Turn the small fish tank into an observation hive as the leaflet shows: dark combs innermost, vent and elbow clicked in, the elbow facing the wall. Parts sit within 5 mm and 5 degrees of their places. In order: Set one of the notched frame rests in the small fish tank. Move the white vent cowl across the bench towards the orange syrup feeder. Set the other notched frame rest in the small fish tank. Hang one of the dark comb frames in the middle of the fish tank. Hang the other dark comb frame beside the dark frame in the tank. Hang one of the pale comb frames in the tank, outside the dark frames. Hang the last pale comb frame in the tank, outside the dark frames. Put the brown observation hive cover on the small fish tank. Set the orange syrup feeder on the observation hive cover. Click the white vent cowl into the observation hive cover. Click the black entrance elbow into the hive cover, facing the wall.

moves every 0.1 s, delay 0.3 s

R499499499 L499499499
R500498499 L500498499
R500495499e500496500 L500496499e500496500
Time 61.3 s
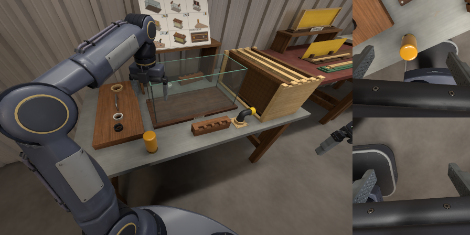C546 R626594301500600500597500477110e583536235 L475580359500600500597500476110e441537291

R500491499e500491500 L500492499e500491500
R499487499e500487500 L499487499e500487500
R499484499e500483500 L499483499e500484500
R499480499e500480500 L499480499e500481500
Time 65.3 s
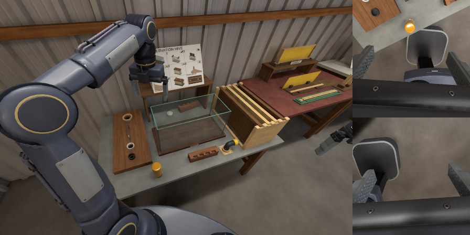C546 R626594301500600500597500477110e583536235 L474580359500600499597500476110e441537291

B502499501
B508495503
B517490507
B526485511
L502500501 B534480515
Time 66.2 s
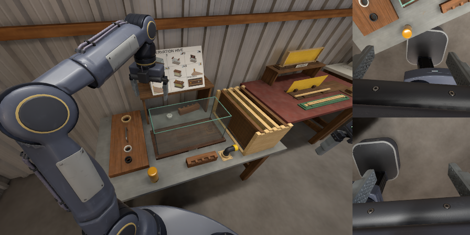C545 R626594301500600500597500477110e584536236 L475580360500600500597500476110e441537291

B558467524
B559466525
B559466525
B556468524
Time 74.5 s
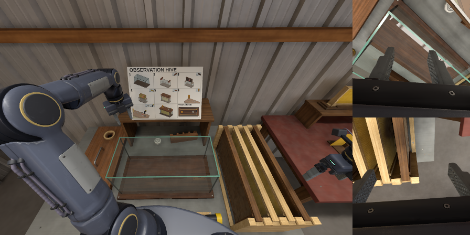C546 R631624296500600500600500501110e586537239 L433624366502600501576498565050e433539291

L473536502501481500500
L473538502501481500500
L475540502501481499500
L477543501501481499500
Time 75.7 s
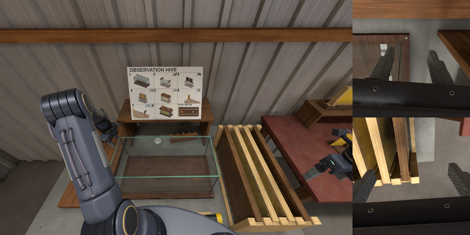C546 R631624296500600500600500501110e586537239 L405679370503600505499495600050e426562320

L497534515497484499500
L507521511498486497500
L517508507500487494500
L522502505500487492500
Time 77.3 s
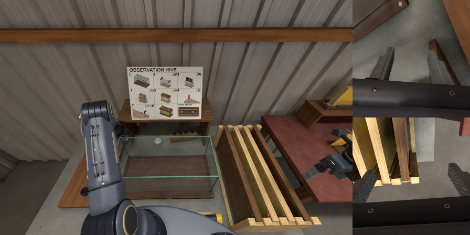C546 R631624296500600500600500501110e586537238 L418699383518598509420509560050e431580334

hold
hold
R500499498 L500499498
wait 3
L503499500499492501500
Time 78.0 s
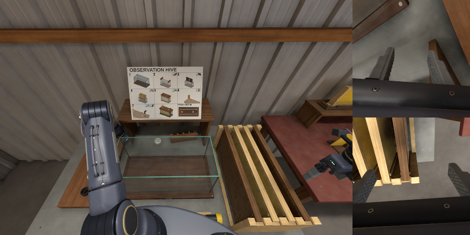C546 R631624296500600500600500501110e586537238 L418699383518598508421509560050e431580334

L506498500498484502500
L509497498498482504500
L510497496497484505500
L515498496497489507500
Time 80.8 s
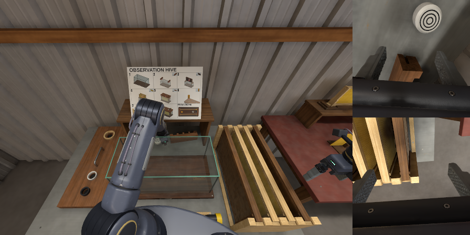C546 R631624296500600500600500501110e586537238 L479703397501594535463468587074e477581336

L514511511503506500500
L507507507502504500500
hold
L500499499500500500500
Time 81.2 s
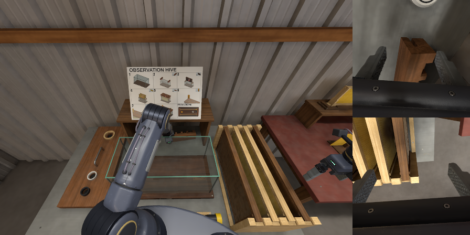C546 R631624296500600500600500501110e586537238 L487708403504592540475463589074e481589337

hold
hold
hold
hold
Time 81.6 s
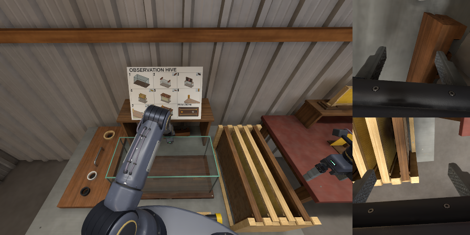C546 R631624296500600500600500501110e586537238 L488709404504592540476462589074e481589337

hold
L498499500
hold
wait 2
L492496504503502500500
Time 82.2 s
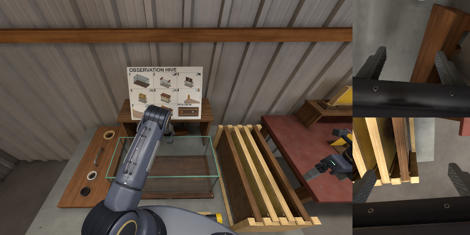C546 R631624296500600500600500501110e586537238 L487709404504592540476462589074e481589338

L484494509506504501500
L479494511507505502500
L479495512508505502500
L481498514508505501500
L483501516507504501500
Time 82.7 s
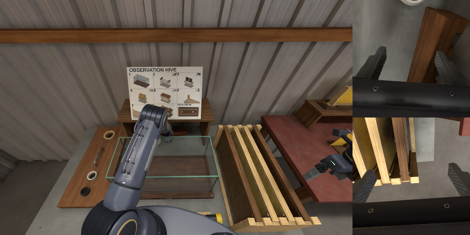C546 R631624296500600500600500501110e586537238 L483708407505589545480457588074e475588339

L485504517506504501500
L489507515504503501500
L493509512503502501500
L498510509
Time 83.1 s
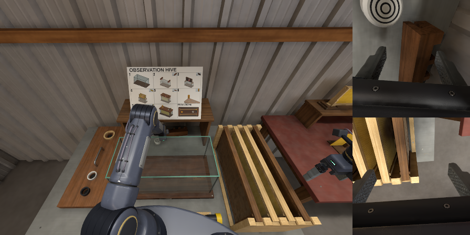C546 R631624296500600500600500501110e586537238 L475707413506584554487447584074e465592342

L500511508
L500510506
L500506503
hold
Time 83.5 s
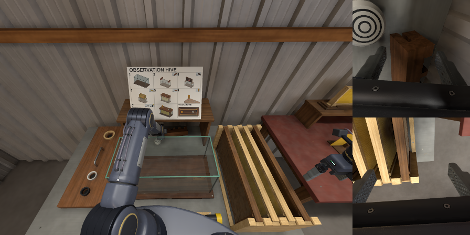C546 R631624296500600500600500501110e586537238 L473712419507582556490444582074e464598344

hold
hold
hold
L499499499500500500460
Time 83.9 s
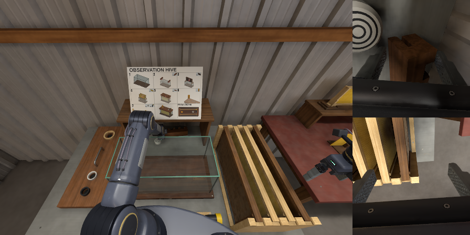C546 R631624296500600500600500501110e586537238 L473714420507582556490444582074e464600344

L499499499500500500460
L499499499500500500460
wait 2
L500500499500500500490
L499504500500500500490
L499505500500500500490
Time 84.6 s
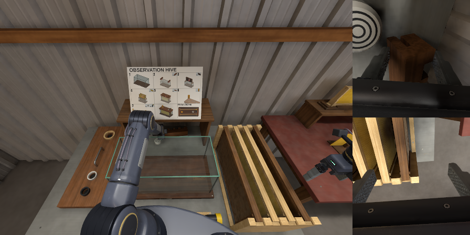C545 R631624296500600500600500501110e586537239 L473713420507582556490444582060e464599344

L499505500501500500490
hold
hold
hold
hold
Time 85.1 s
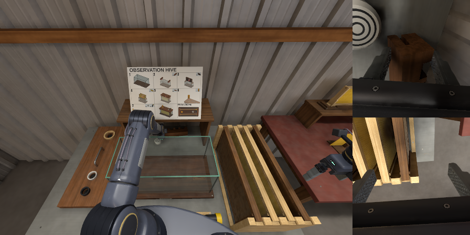C545 R631624296500600500600500501110e586537239 L473713421507582556489445583059e464599344

L503504493498499499500
L507503486496499499500
L510504481494499499490
L510505480493498499490
L510505479493498499490
L511505479492499499490
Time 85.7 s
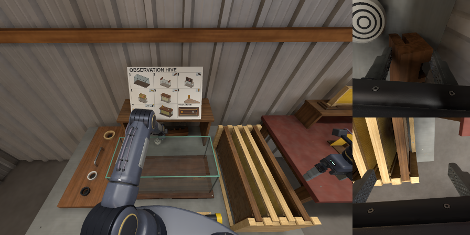C546 R631624296500600500600500501110e586537239 L476712417507584553488448584056e467596343

L511506478491499498490
L510506478491498498490
L510506477491498498490
L509504480492498499490
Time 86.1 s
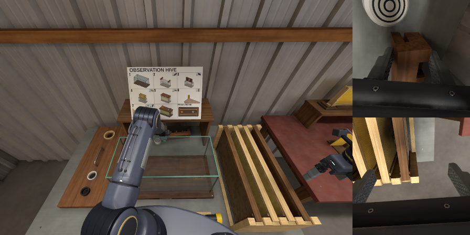C546 R631624296500600500600500501110e586537239 L480711411507589546485455588052e471593341

L508502480492498498490e501495498
L507501479492498498490
L506500480492498498490
L506499482493498498500
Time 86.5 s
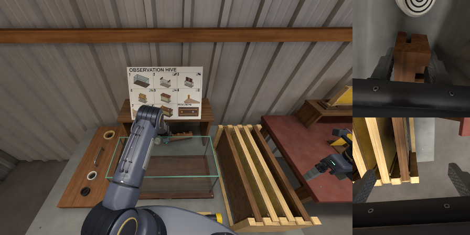C546 R631624296500600500600500501110e586537238 L483712402507593536481466592047e474590340

L503498489495499499500
hold
L499498499500500499500
hold
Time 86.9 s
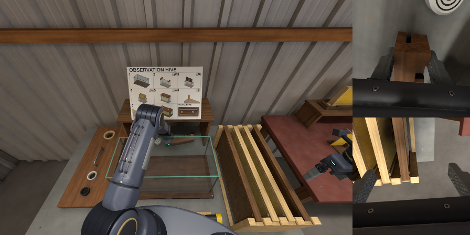C546 R631624296500600500600500501110e586537238 L486712395508596526478476594047e474588339

L500498500
L500498500501500499500
hold
hold
hold
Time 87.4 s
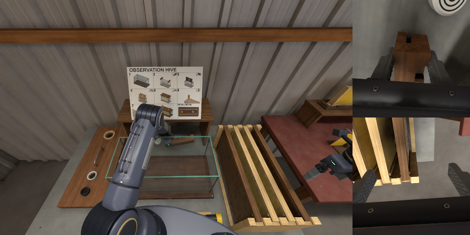C546 R631624296500600500600500501110e586537238 L486712395508596526478476595047e474588339

L500499500500500500527
hold
hold
hold
hold
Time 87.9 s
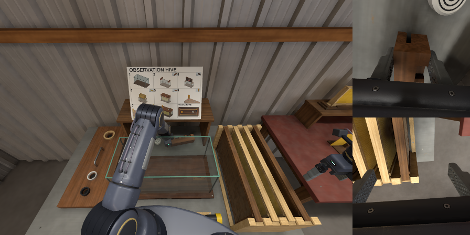C546 R631624296500600500600500501110e586537238 L486712395507596526478476595047e475588339

hold
hold
hold
L504503502
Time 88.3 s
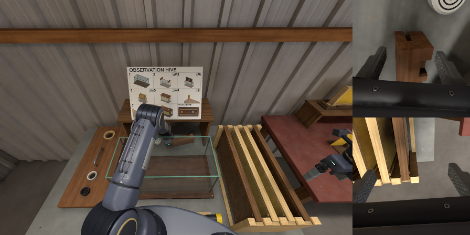C546 R631624296500600500600500501110e586537238 L486711395508596526478476594074e474588339

L509507505501499499500
L511509506
L511509506500499500500
L510509503499499500500
L509509502499499499500
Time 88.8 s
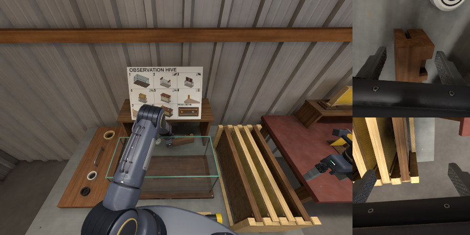C546 R631624296500600500600500501110e586537238 L488714397508596527477476594074e477592340

L505505501499499499500
L501502500
hold
L499499499500500500460
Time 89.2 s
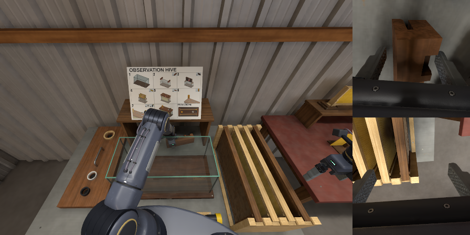C546 R631624296500600500600500501110e586537238 L493718399508596526475477594074e480596340

L499499499500500500460
L499499500500500500460
L499499500500500500460
L500500499500500500460
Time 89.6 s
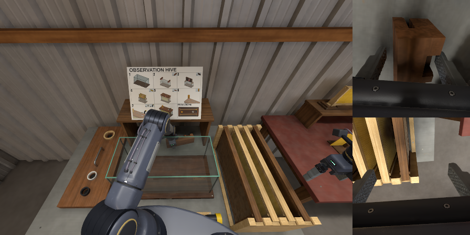C546 R631624296500600500600500501110e586537238 L493718399508596525475478594065e480596340

L499500500500500500490
L499500500500500500490
L499499500501500500490
hold
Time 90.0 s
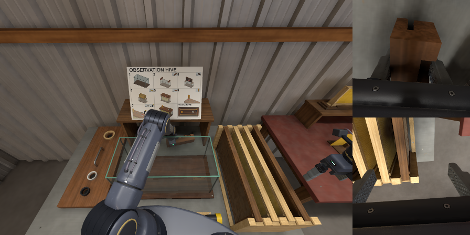C546 R631624296500600500600500501110e586537238 L493718399508597525475478594047e480597340

hold
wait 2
L500493496
L500488492
L500489494
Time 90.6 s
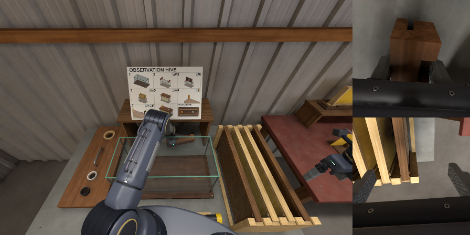C546 R631624296500600500600500501110e586537238 L493718399508596525476477594047e480596340

L499495497
L499498499
hold
L499497499
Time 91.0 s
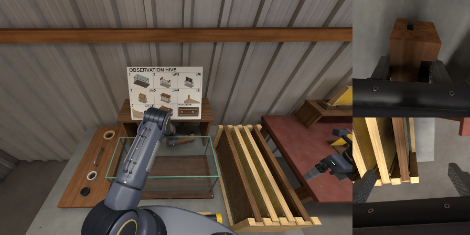C546 R631624296500600500600500501110e586537238 L493715397508596526476477594047e480593339

L497491495500499499500
L494485492500498499500
L489482490500496499500
L484481491499493500500
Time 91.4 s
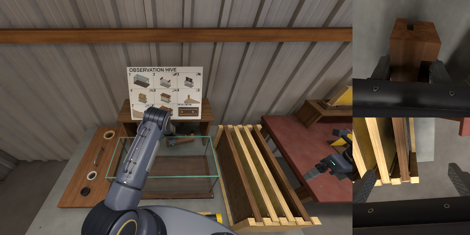C546 R631624296500600500600500501110e586537238 L492713396508596525475477594047e480591338

L480482492499492500500
L477483494499491499500
L475486495499490499500
L474489496499489499500
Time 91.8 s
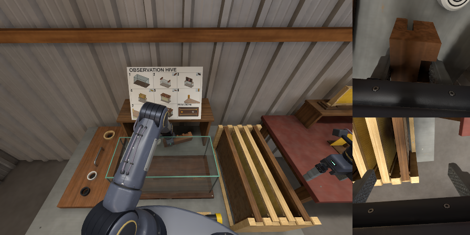C546 R631624296500600500600500501110e586537238 L486706392506597525467478592047e478583336

L476492496499490499500
L476493497499491499500
L477494497499491499500
L476495497499490499500
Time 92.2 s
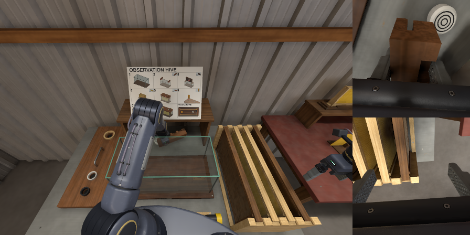C546 R631624296500600500600500501110e586537238 L476701391503597524453480586047e474578335

L476496497499490499500
L477497497499490498500
L478498497499491498500
L476498496499490498500
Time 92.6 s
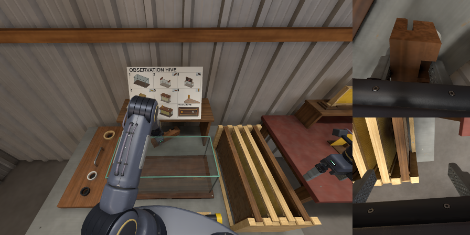C546 R631624296500600500600500501110e586537238 L466700390500597522441482579047e470576335

L476498496499490498500
L475498495499489498500e485500502
L476498495499489498500e485500501
L476498495498489498500e486500501
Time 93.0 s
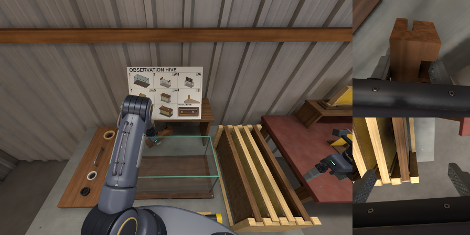C546 R631624296500600500600500501110e586537238 L456700389500598520430485569047e464576335

L475498494497489498500e486501501
L475498493497489498500
L474498492497489498500
L474497493497489498500
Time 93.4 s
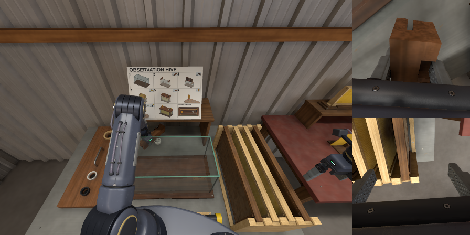C546 R631624296500600500600500501110e586537238 L445699387499599517419490557047e459575336

L474497493497489497500
L474497492497489497500
L476497493497492496500
L478497494498495496500
